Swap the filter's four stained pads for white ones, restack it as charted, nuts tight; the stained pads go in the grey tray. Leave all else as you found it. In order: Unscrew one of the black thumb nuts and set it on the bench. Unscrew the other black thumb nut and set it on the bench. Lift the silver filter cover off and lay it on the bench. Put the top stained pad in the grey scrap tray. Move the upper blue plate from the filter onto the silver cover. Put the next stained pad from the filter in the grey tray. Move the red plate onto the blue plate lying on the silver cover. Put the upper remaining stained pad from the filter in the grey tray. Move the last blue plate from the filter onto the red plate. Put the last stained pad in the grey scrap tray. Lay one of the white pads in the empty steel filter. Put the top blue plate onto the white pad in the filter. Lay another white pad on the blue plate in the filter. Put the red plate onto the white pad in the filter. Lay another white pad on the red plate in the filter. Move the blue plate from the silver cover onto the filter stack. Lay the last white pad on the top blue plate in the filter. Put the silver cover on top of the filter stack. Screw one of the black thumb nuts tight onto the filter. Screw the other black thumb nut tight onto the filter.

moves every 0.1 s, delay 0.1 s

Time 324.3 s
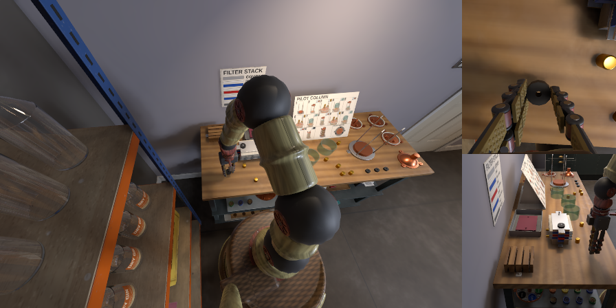C556 R497712363500600500597500523033e519553311

R505451503500499500500
R514457512499497500500
R525467522499495500500
R533482530499492500500
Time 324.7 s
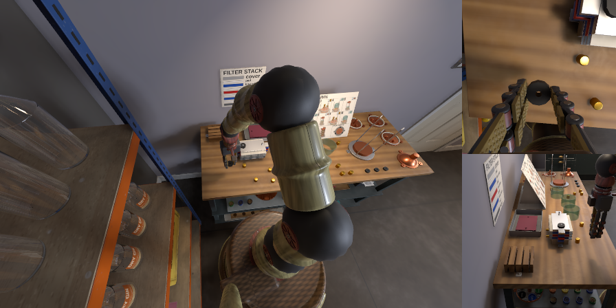C556 R502694369499600500596501527033e526545304

R537494533500491500500
R539499534501491499500
R539498534501491499500
R539498533501490499500
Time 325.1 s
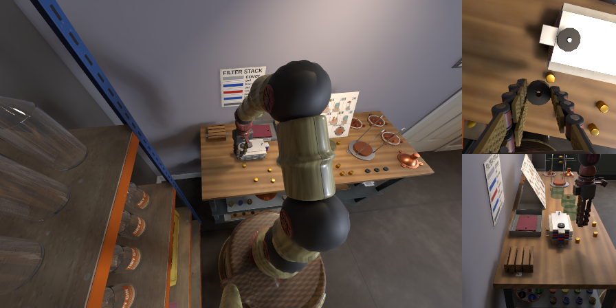C556 R518692383499600499592501540033e532547311

R539499533501490499500
R539499534501491500500
R538499534501491500500
R535499531501491499500
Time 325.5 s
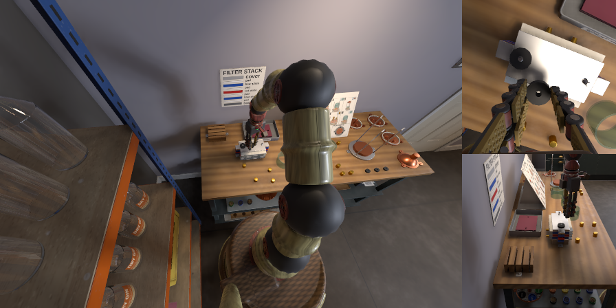C556 R535693398499600499585502553033e539552320

R531499527501492499500
R522501519501495499500
R513504511501497499500
R506503504
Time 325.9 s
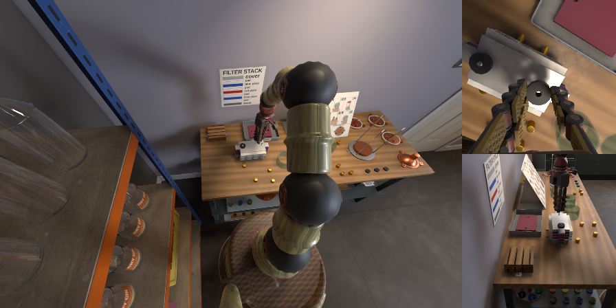C556 R545694407500600499580501560033e542556326

hold
hold
hold
hold
